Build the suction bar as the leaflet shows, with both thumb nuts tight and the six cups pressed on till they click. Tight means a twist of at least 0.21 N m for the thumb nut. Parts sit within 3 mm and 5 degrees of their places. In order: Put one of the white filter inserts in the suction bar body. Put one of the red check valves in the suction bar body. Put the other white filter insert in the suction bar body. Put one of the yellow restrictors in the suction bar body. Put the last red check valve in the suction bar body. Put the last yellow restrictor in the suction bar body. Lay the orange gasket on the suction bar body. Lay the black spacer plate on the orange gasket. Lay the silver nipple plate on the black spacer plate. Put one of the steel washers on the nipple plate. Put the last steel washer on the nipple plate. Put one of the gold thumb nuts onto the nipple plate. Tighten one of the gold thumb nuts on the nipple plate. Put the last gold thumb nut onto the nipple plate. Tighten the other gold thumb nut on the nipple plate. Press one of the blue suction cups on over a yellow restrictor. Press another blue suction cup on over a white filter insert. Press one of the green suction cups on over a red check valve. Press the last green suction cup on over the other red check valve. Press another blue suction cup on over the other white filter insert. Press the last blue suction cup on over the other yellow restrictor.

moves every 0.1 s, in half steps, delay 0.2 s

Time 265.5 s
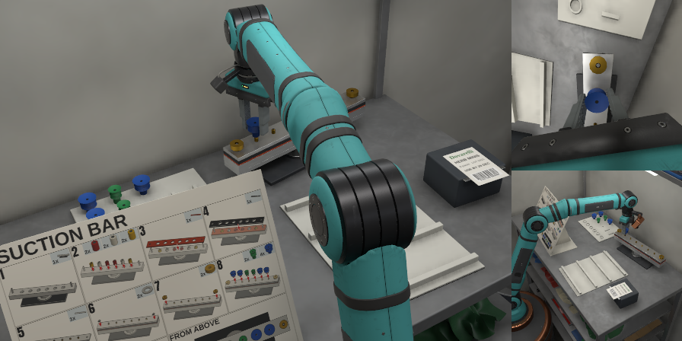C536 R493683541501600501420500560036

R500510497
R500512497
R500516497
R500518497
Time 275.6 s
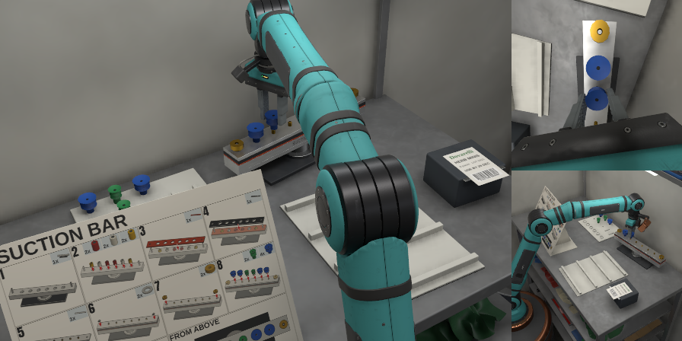C536 R504681548500600500421500561036

hold
hold
hold
R496496495
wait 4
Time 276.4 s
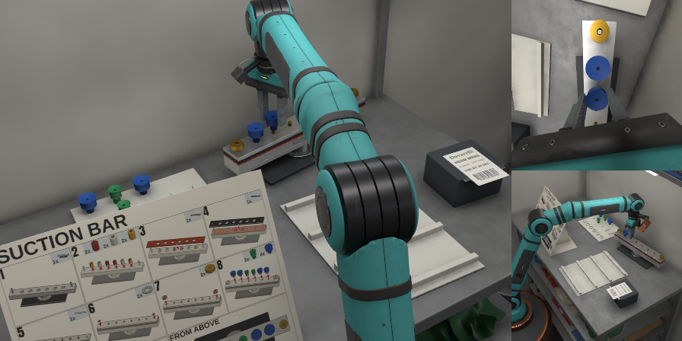C536 R503681548500600500421500561036

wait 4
R500498497
R500502497500500503500
R500506497
R500510497
R500512497
R500514497
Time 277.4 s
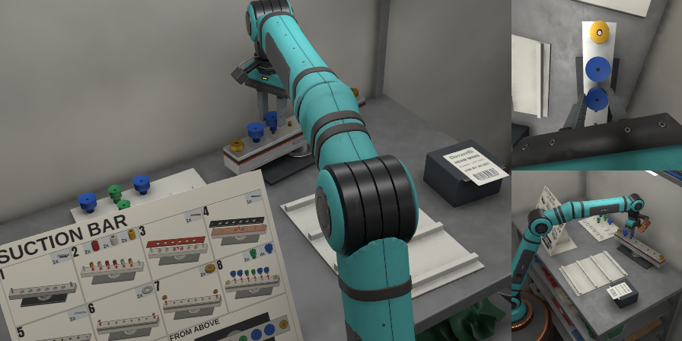C536 R503682548499600500421499561036

R500516497
R500518497
R500518497
R500518497
